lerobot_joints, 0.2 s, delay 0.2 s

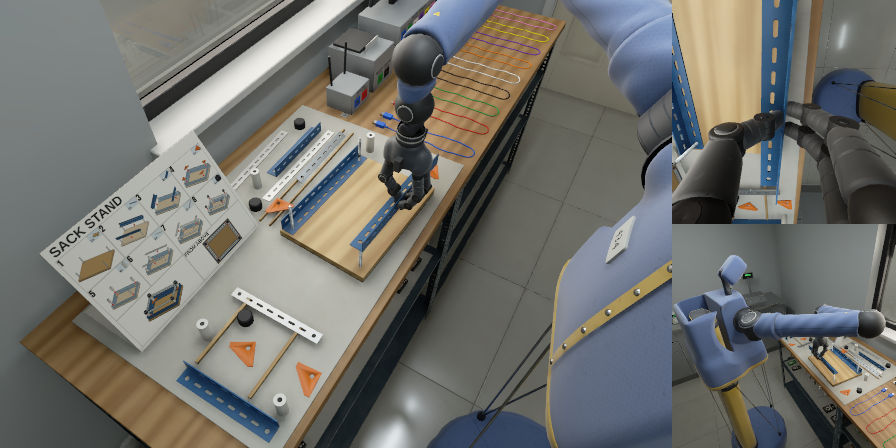R joints 108 61 -119 137 -75 -4 -2, 507 -329 153, 0 0 -100, -97 24 0, 0, tips 0 -10 176, 15 9 177, -15 8 178. Torso joints 795. Base. Camera 369 443 987, 24 -59 -77, -94 -35 -2
{"j1.pos": 108.4, "j2.pos": 61.1, "j3.pos": -119.0, "j4.pos": 137.3, "j5.pos": -74.9, "j6.pos": -3.8, "j7.pos": -2.3, "grip.pos": 0, "thumb_x.pos": 0.0, "thumb_y.pos": -9.6, "thumb_z.pos": 176.1, "index_x.pos": 15.2, "index_y.pos": 9.3, "index_z.pos": 177.2, "middle_x.pos": -15.2, "middle_y.pos": 8.5, "middle_z.pos": 177.8, "t1.pos": 794.7, "forward.pos": 0.0, "left.pos": 0.0, "turn_left.pos": 0.0}

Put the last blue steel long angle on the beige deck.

{"j1.pos": 107.7, "j2.pos": 60.8, "j3.pos": -119.2, "j4.pos": 137.4, "j5.pos": -74.8, "j6.pos": -4.9, "j7.pos": -2.5, "grip.pos": 0, "thumb_x.pos": 0.0, "thumb_y.pos": 19.0, "thumb_z.pos": 159.5, "index_x.pos": 15.2, "index_y.pos": -12.1, "index_z.pos": 165.9, "middle_x.pos": -15.2, "middle_y.pos": -16.5, "middle_z.pos": 163.8, "t1.pos": 794.8, "forward.pos": 0.0, "left.pos": 0.0, "turn_left.pos": 0.0}
